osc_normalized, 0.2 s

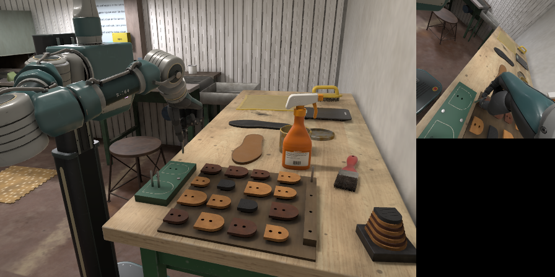R 363 -26 1029, 1 0 -100, -13 99 0, 0, tips 15 39 124, 16 58 125, 7 44 73, -10 40 65, -21 39 58. Camera 781 -703 1314, -42 84 -35, 90 44 -3

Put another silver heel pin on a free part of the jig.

[-0.194, 0.000, -0.091, 0.000, 0.000, 0.000, 1.00, 0.000, 0.000, 0.000, 0.000, 0.000, 0.000, 0.000, 0.000, 0.000, 0.000, 0.000, 0.000, 0.000, 0.000, 0.000]
